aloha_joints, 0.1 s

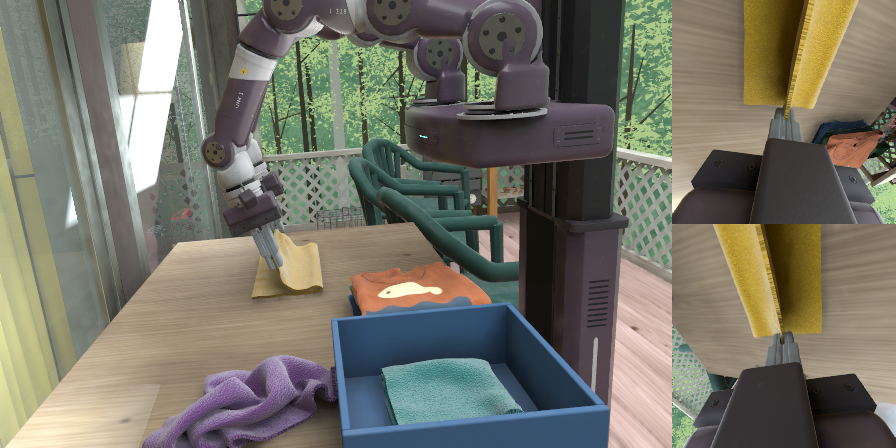R joints 0 61 9 86 0 40 -90, 435 -192 68, -29 0 -96, 96 0 -29, 4. L joints -20 69 1 82 3 47 -72, 434 42 68, -30 8 -95, -95 -1 30, 3. Torso joints 796. Base. Camera 368 963 373, -6 -96 -26, -99 8 -8
[-0.356, 1.203, 0.010, 1.425, 0.048, 0.819, -1.252, 0.03, 0.007, 1.071, 0.157, 1.505, -0.002, 0.706, -1.572, 0.05, 0.796, 0.000, 0.000, 0.000]

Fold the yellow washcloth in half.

[-0.346, 1.261, 0.000, 1.357, 0.053, 0.845, -1.268, 0.00, 0.005, 1.137, 0.139, 1.432, -0.004, 0.745, -1.569, 0.00, 0.796, 0.000, 0.000, 0.000]
